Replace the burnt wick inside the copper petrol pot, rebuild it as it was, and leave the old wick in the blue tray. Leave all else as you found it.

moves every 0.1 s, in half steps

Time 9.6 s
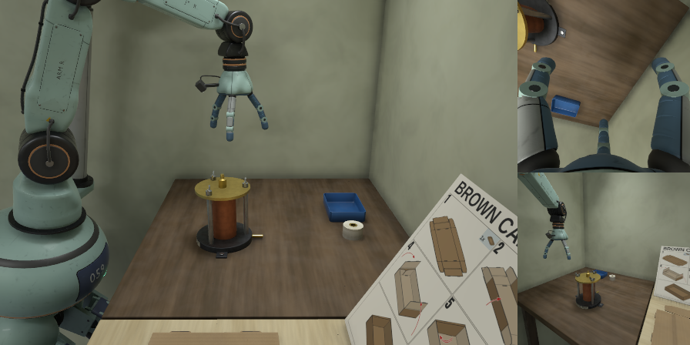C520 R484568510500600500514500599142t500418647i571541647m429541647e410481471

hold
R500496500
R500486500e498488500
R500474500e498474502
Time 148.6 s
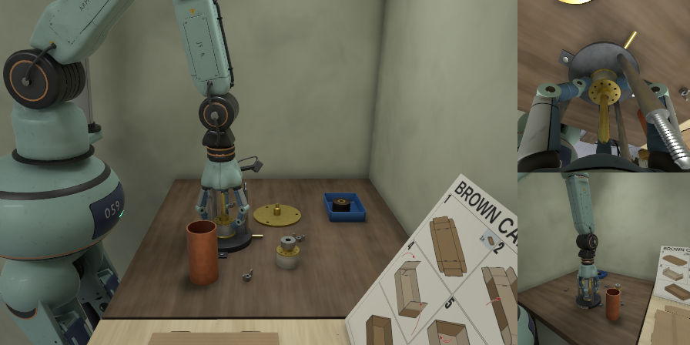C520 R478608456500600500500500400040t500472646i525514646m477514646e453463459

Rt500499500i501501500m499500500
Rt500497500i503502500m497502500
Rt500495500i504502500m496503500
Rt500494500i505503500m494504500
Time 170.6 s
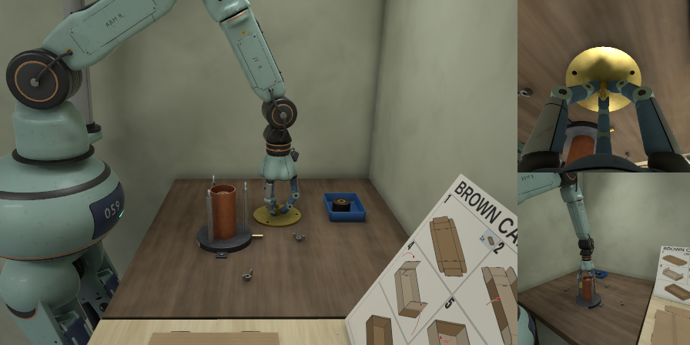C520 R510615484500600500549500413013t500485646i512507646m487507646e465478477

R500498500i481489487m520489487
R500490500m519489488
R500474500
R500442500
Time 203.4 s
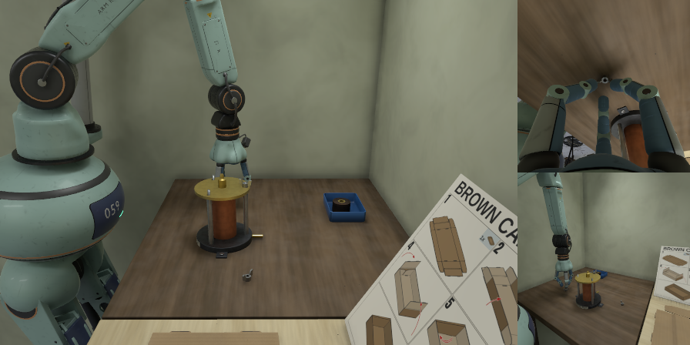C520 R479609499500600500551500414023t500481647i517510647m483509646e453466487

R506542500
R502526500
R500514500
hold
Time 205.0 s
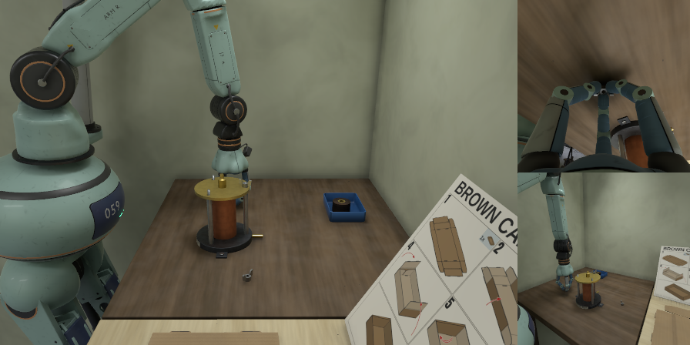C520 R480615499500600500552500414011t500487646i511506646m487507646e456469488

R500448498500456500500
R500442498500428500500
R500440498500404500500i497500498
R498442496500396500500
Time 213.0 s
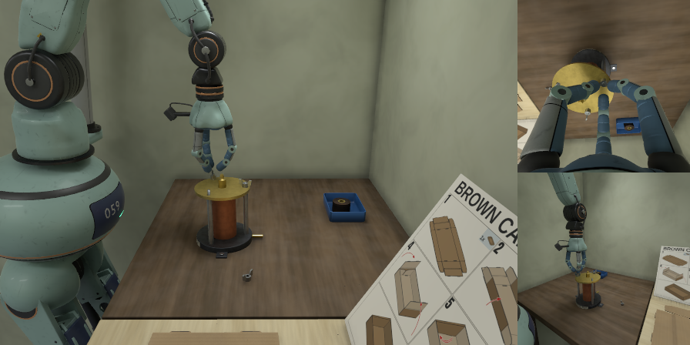C520 R472578466499600500558500581015t500484646i513507646m486508646e424443466

R500500500500386498500
R500500500500386498500
R500500500500388500500
R500500500500390500500
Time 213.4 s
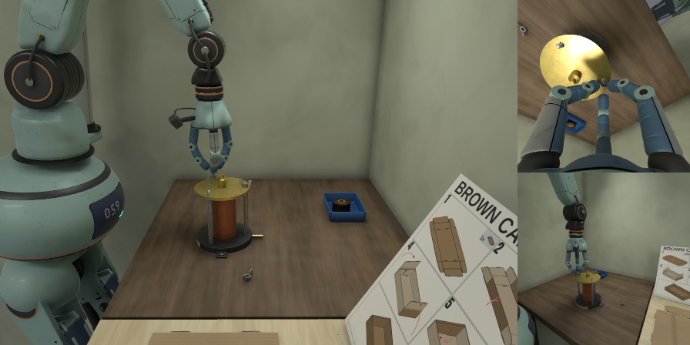C520 R472578466500600500467500594015t500484646i513507646m486508646e424443466

R500500500500396500500
R500500500500434500500
hold
hold
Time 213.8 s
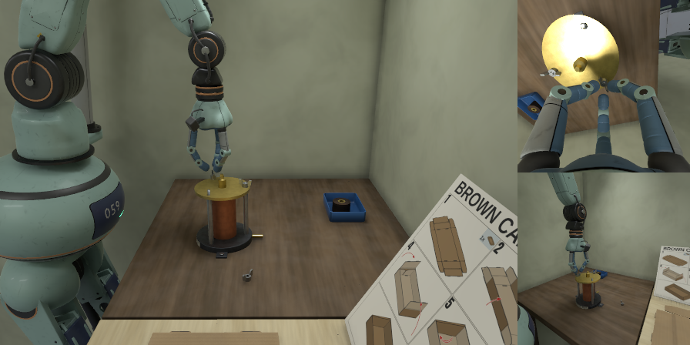C520 R472578466500600500433500574015t500484646i513507646m486508646e424443466

R500500500500500500500
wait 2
R500512500500496500500
R500524500500492500500
R500526500
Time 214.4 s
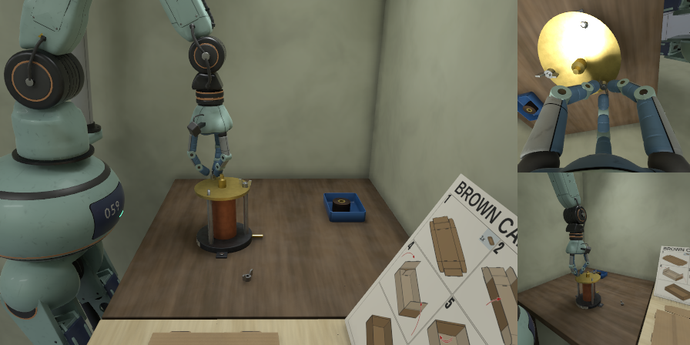C520 R472582466500600500430500571015t500484646i513507646m486507646e427444466

R500520500500508500500
R498512500500550500500
R498504500500594500500
R498502500500614500500
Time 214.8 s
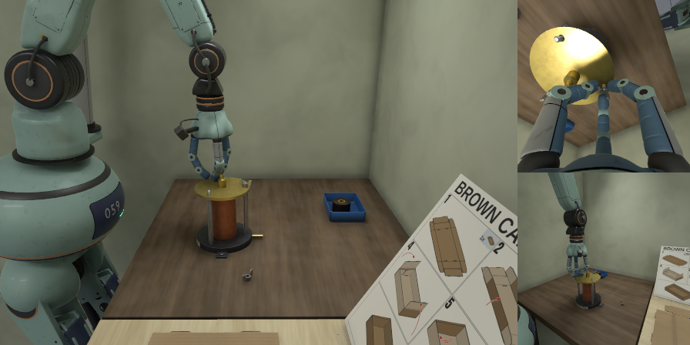C520 R472584466500600500471500596016t500484646i513507646m486508646e429446466

R498500500500616500500
R500500500500618500500t500500501
R500500500500618502500
R500500500500620502500
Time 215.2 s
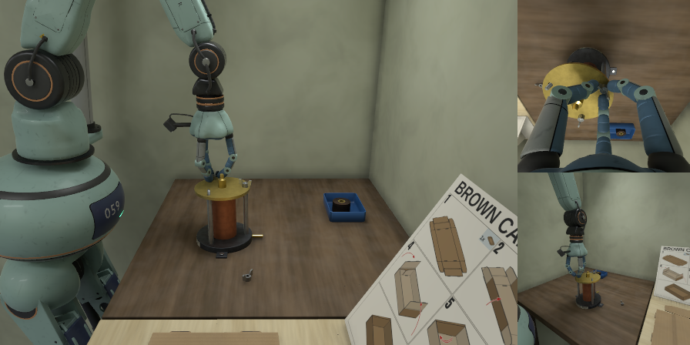C520 R472584466499600500557500582016t500484647i513507646m486508646e429446466

R498500500500618500500t500501500i500501501
R498500500500618500500
R500500502500618500500
R502500502500620500500
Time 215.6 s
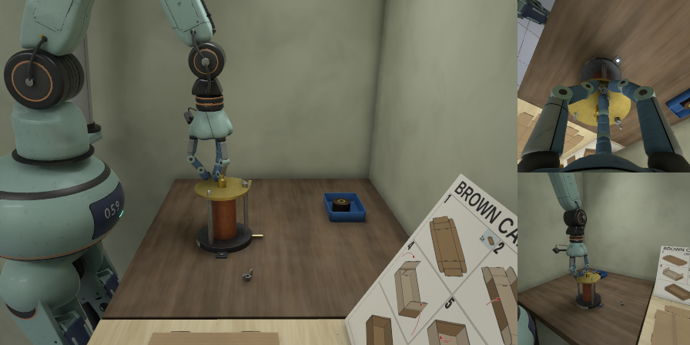C520 R472584466500600500600500507016t500484647i514508647m486508646e429445466

R502500502500618500500t500501499
R500500500500618500500
R500502500500618500500
R502500500500618500500
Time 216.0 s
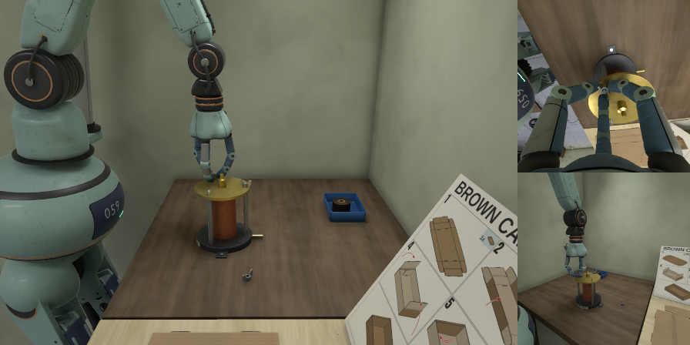C520 R472584466500600500568500426016t500484647i514508647m486508646e429446466

R502500500500618500500
R502500500500618500500
R502500500500618500500
R502500500500618500500
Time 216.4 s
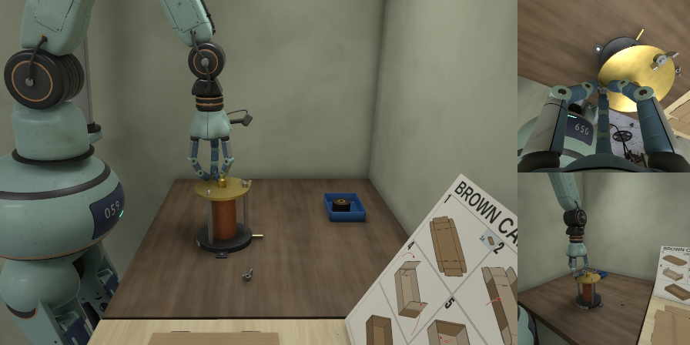C520 R472584466500600500485500401016t500484647i514508647m486508646e429446466

R500500500500616500500
R500500500500618502500
R500496500500610502500t500502499
R500480498498568500500
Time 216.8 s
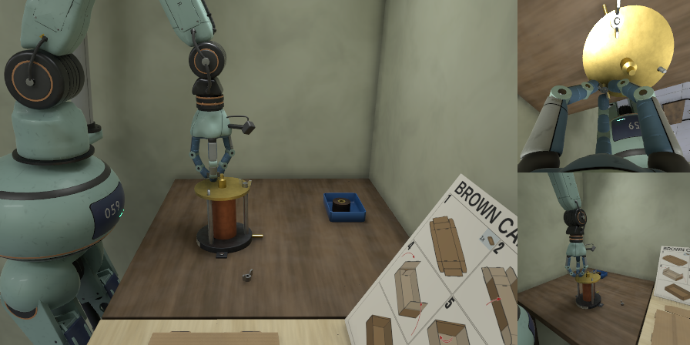C520 R472584467499600501421500438016t500484647i514508647m486508646e429445466

R500464498498518500500
R500472500500458500500
R500490500500412500500
R500500500500392500500t500499500
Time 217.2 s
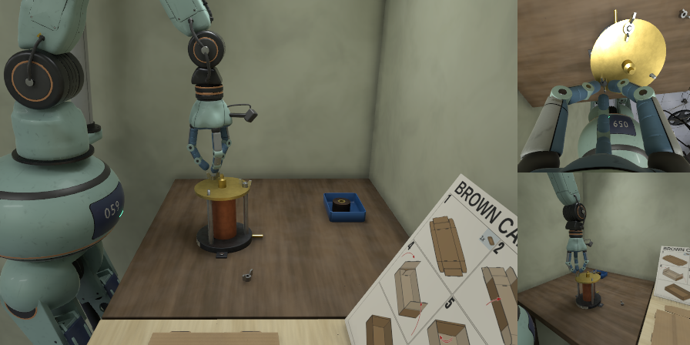C520 R472578466500600500446500416015t500485646i514508647m486508646e424443466

R500502500500388500500t500499501
R500500500500388500500
R500500500502388500500
R500500500502388500500
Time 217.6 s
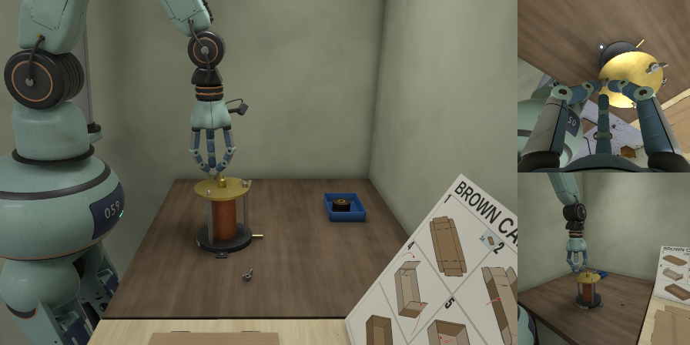C520 R472578466500600500528500404016t500484647i514508647m486508646e424443466

R500500500500388500500
R500500500500390500500
R500500500500388500500
R500500500500388500500
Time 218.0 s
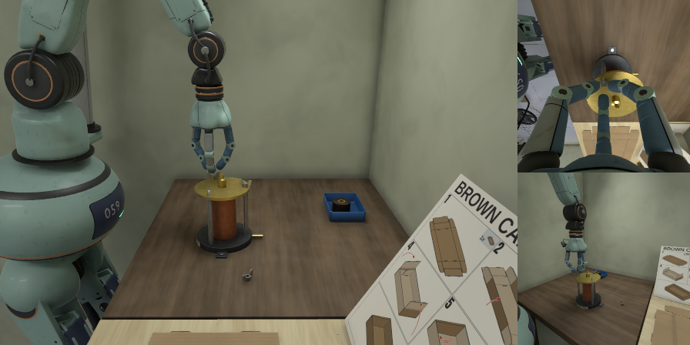C520 R472578466500600500586500448016t500484647i514508647m486508646e424443466

R500500500500390500500
R500500500500388500500
R500500500500388500500
R500500500500388500500
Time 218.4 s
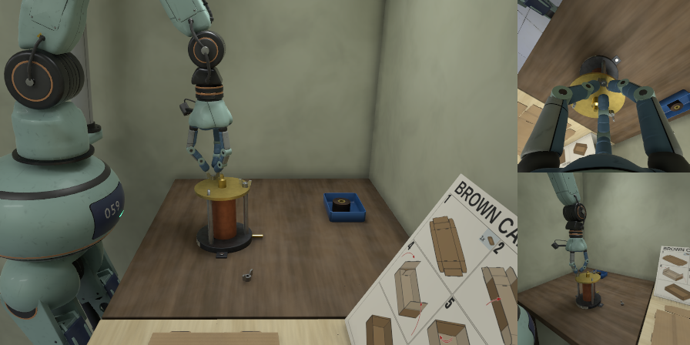C520 R472578466500600500592500540016t500484647i514508647m486508646e424443466

R500500500500388500500
R500500500500388500500
R500500500500388500500
R500500500500390500500
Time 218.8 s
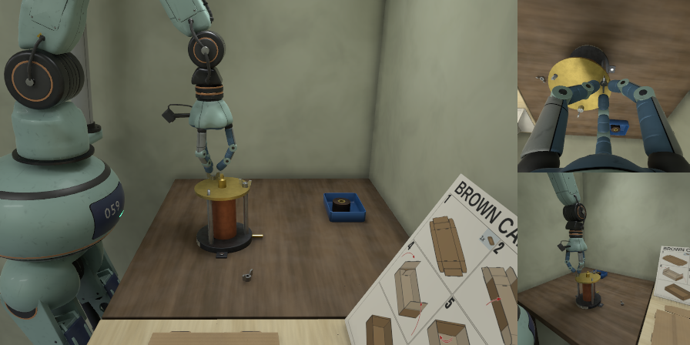C520 R472578466500600500541500591016t500484647i514508647m486508646e424443466

R500500500500396500500
R500500500500436500500
hold
hold
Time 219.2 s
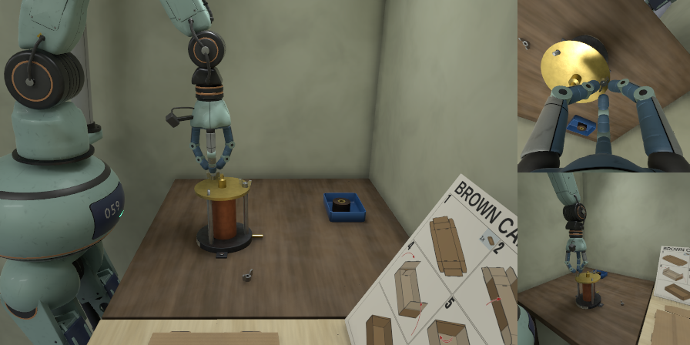C520 R472578466500600500492500600016t500484647i514508647m486508646e424443466

R500500500500500500500
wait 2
R500512500
R500524500
R500526500
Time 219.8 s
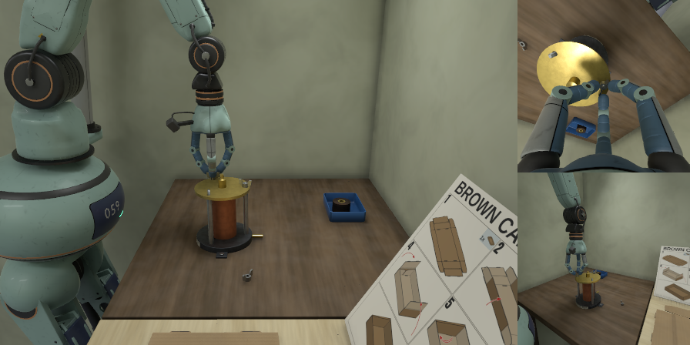C520 R472581466500600500492500600016t500484647i514508647m486508646e427444466

R500522500500506500500
R500512498500548500500
R500504498500594500500
R500500500500614500500
